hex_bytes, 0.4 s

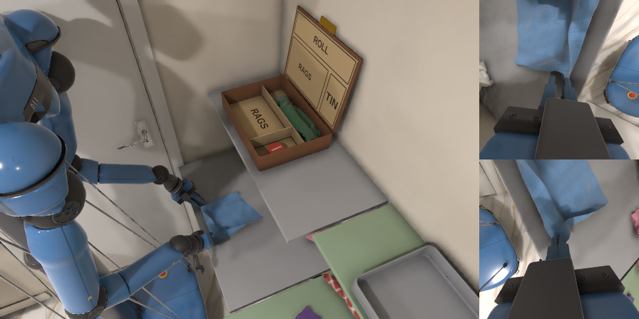R -159 1161 590, 40 79 47, 85 -51 13, 3. L -231 1160 774, 59 80 -5, -73 51 -46, 16. Base. Camera 1196, -4 75 65, 100 5 0

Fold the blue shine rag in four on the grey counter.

800800800800800800BF8800800800800800800BEB800800800
